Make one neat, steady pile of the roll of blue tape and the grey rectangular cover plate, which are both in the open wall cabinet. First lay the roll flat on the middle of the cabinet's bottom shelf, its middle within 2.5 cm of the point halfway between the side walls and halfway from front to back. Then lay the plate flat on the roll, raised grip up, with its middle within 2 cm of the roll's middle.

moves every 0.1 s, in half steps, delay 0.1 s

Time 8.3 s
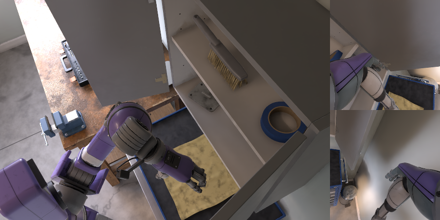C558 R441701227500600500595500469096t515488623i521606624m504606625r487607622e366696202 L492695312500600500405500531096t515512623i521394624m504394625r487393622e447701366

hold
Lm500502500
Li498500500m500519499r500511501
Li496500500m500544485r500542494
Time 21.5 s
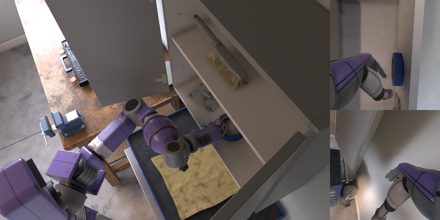C558 R441701227500600500595500469096t515488623i521606624m504606625r487607622e366696202 L523740380518554583404529502019t516477624i515429625m507457574r490460566e451744398

L495498545490470512500
L495500545492470514500
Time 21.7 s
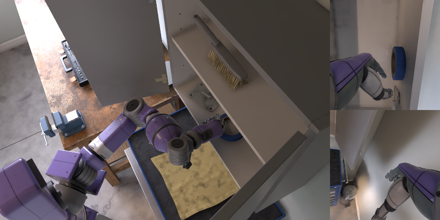C558 R442701227500600500595500469096t515488623i521606624m504606625r487607622e366696202 L522740384506557582404525490019t516477624i515429625m507457574r490460566e452743397

Re500502500 L496502543492470514500e508482486
Re500502500 L495502545492470514500e502470488
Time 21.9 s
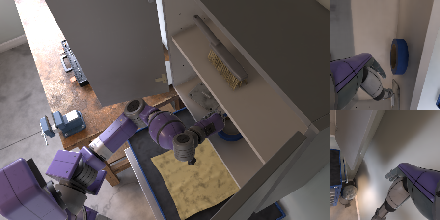C558 R442701227500600500595500469096t515488623i521606624m504606625r487607622e366696202 L521740389494560580404519479019t516477624i515429625m507457574r490460566e453742395

L496500546492470514500e497460488
L495500547492468514500e497454485
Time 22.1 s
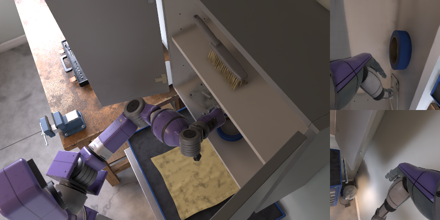C558 R442700227500600500595500469096t515488623i521606624m504606625r487607622e366696202 L521741394483562577406513468019t516477624i515429625m507457574r490460566e453738394

L495502547490470512500e497458485
L495502542491474511500e503472484
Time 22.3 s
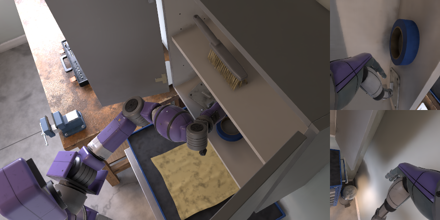C558 R442701227500600500595500469096t515488623i521606624m504606625r487607622e366696202 L519741398471563572410507457019t516477624i515429625m507457574r490460566e452733393

L496500537492476509500e507478482
L496498530495480509500e505484484
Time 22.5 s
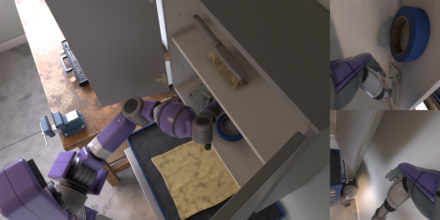C558 R442701227500600500595500469096t515488623i521606624m504606625r487607622e366696202 L519741402462564567414503449019t516477624i515429625m507457574r490460566e453731391

L497500523498486506500e504488488
L498502512e504496495
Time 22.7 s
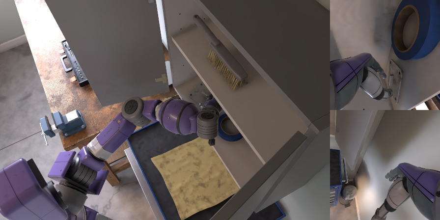C558 R442701227500600500595500469096t515488623i521606624m504606625r487607622e366696202 L518741405457564564417500444019t516477624i515429625m507457574r490460566e453729389

hold
L500500500500500500500
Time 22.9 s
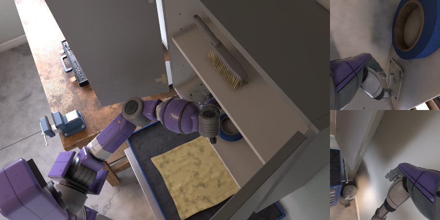C558 R441700227500600500595500469096t515488623i521606624m504606625r487607622e366696202 L518741405456564563418500443019t516477624i515429625m507457574r490460566e453729389

L500500500
hold
L501500506500496497500
